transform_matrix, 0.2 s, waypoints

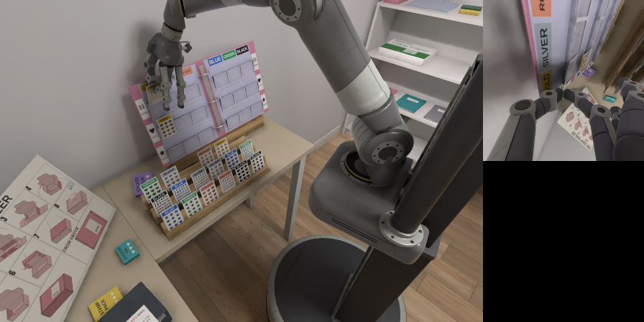R 751 126 1113, 36 31 -88, -93 15 -33, 0, tips 0 -11 176, 30 105 171, 0 9 178, -30 106 170. Base. Camera 8 639 1558, 44 -58 -68, -81 -59 -3
matrix: -0.035 -0.932 0.361 0.751 -0.939 0.155 0.306 0.126 -0.341 -0.329 -0.881 1.113; gripper: 0.000; thumb: 0.000 -0.011 0.176; index: 0.030 0.105 0.171; middle: 0.000 0.009 0.178; ring: -0.030 0.106 0.170
base: 0.000 0.000 0.000

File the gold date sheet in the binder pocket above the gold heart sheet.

matrix: -0.005 -0.886 0.465 0.756 -0.947 0.154 0.283 0.125 -0.322 -0.438 -0.839 1.109; thumb: 0.000 -0.008 0.175; index: 0.030 0.106 0.171; middle: 0.000 0.003 0.176
base: 0.000 0.000 -0.001
